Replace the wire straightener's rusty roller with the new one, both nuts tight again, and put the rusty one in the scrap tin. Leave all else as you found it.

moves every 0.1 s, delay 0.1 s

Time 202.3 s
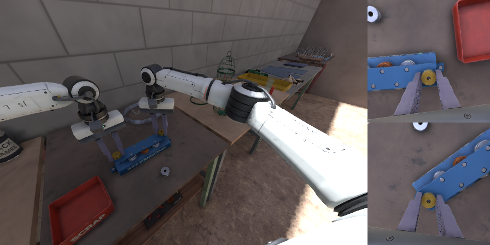C538 R473598356500600500401500486029e538537319 L435598324500600500442500418030e394523262

R499500501500446500500 L500500500500446500500e502493499
R499500500500446500500 L500500500500446500500
R499500500500446500500e502497499 L500500500500446500500
R499500500500446500500 L500500500500446500500
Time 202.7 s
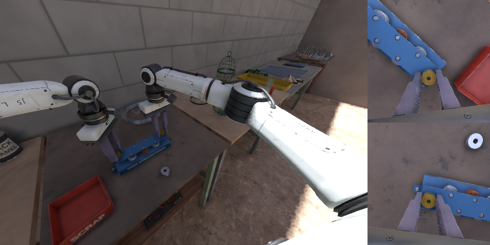C538 R473597356500600500443500418029e538536319 L435597324500600500521500402030e395519262

R499500500500446500500 L500500500500446500500e502491499
R499500500500446500500 L500500500500447500500
R499500500500446500500 L500500500500447500500
R499500500499447500500 L500500500500446500500
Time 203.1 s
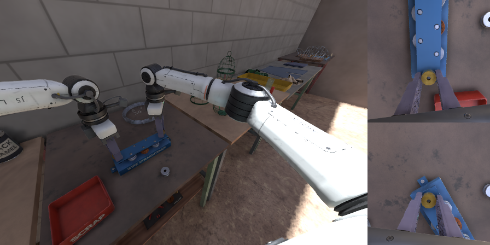C538 R473598356500600500523500403029e538537319 L435598324500600500586500449030e396517262

R499500500499447500500 L500500500500446500500
R499500500500446500500e501498500 L500500500500446500500e504490499
R499500500500446500500 L500500500500446500500
R499500500500446500500 L500500500500446500500
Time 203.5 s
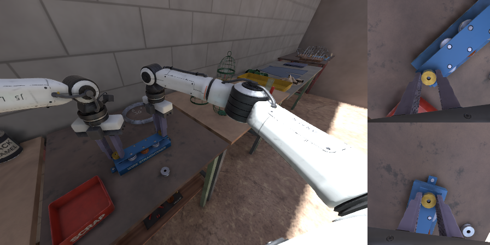C538 R473598356500600500581500442029e538537319 L435598324500600500598500520030e397514262

R499500500499446500500 L500500500500446500500
R499500499499446500500e501498499 L500500500500447500500
R499500499500446500500 L500500500500447500500
R499500499500446500500 L500500500500446500500e508488499
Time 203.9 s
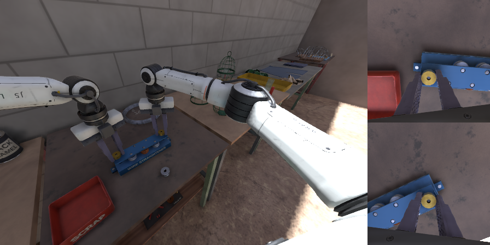C538 R473598356500600500595500531029e538537319 L435598324500600500543500590030e399510261

R500500500500449500510 L500500500500449500510
R500500500500465500508 L500500500500466500508
R500500500500483500500 L500500500500483500500
hold
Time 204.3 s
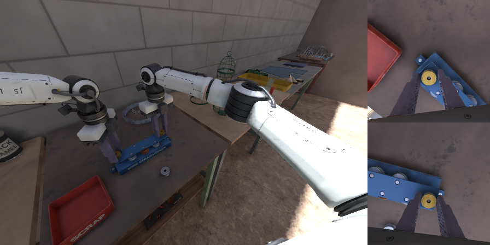C538 R473598356500600500565500576037e538537319 L435598324500600500490500599039e402506261

R500500500500499500500
L500500500500500500500
hold
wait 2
R500500500500511500500e500496500 L500500500500511500500
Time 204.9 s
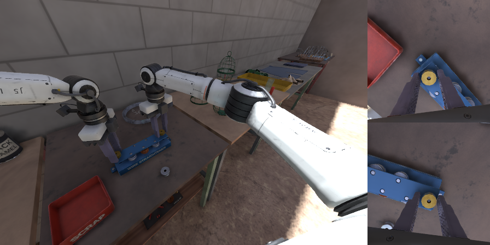C538 R473598356500600500565500576037e538537319 L435598324500600500489500599038e402506261

R500500500500523500500 L500500500500523500500
R500499500500537500500 L500500500500537500500
R500500500500548500500 L499500500500548500500
R500500500500553500500 L499500500500553500500
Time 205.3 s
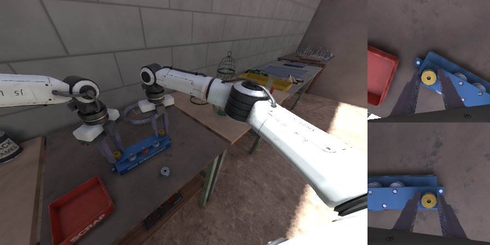C538 R473598356500600500595500532037e538537319 L435598324500600500541500591038e400509261

R500500500500554500500e500498500 L500500500500554500500
R500500500500554500500 L500500500501553500500
R501500500500554500500 L500500500500553500500
R500501500500553500500 L500500500500554500500
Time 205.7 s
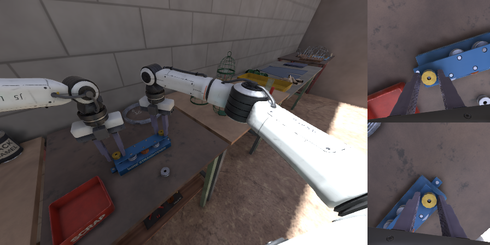C538 R473598356500600500587500452037e538537319 L435598324500600500595500531038e397514262

R500500500500553500500e500498500 L500500500500554500500e498506500
R500500500500554500500 L500500500500554500500
R500499500500554500500 L500500500500554500500
R500500500500554500500 L500500500500553500500
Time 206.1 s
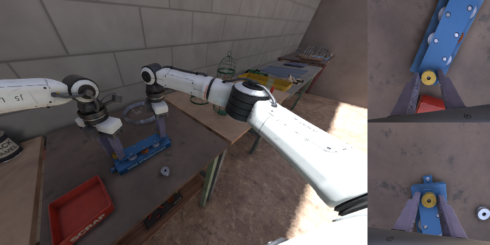C538 R473597357500600500524500403037e538536319 L435597324500600500587500451038e396517262

R500500500500554500500e500499500 L500500500500553500500
R500500500500554500500 L500500500500554500500e498505500
R500500500499554500500 L501500500500554500500
R500500499499553500500 L500500500500554500500
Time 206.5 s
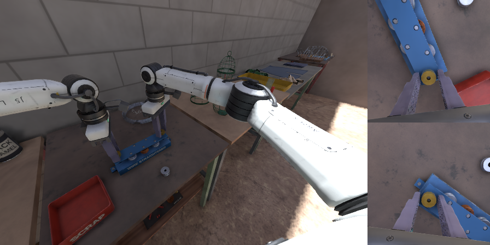C538 R473597357500600500444500417037e538536319 L435597324500600500522500403038e395519262

R500501499500553500500 L500501500500554500500
R500500500500554500500 L500500500500553500500e499505501
R501500501500554500500 L500500500500553500500
R500500500500554500500e499497500 L500500500500554500500
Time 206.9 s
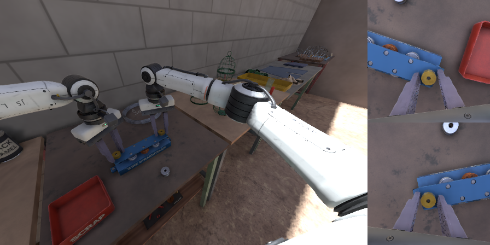C538 R473598356500600500401500485037e538537319 L435597324500600500444500417038e394522262

R499500500500554500500 L500501500500554500500e500503501
R500499500500553500500 L500500500500554500500
R500500500500553500500 L500500500500554500500
R500501500500554500500 L500500500500554501500
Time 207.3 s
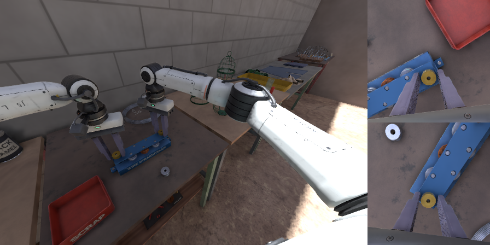C538 R473597356500600500416500554037e538536319 L435597324500600500403500476038e393524262

R500500500500551500482 L500500500500550501481
R500500500500534500500 L501500500500534500500
R500500500500517500500 L500500500500517500500
L499500500500506500500
